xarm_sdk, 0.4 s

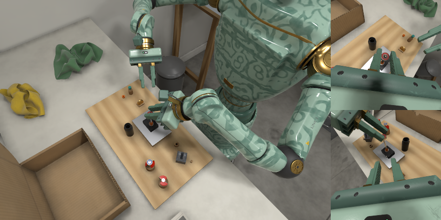R 519 -92 138, 38 73 -57, 89 -46 0, 26. L 572 9 132, 44 -63 -63, -82 -57 0, 21. Base. Camera 729 306 697, -31 -42 -85, -83 56 2
right.set_servo_cartesian([519.3, -91.9, 137.6, -179.7, -55.4, 62.5])
right.set_gripper_position(203)
left.set_servo_cartesian([572.2, 8.7, 131.9, 179.9, -50.6, -55.2])
left.set_gripper_position(161)
base.move(0.0, 0.0, 0.0)

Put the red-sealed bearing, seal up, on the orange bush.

right.set_servo_cartesian([519.3, -91.7, 137.5, -179.7, -55.4, 62.5])
left.set_servo_cartesian([572.3, 8.6, 95.5, 180.0, -50.7, -55.2])
left.set_gripper_position(114)
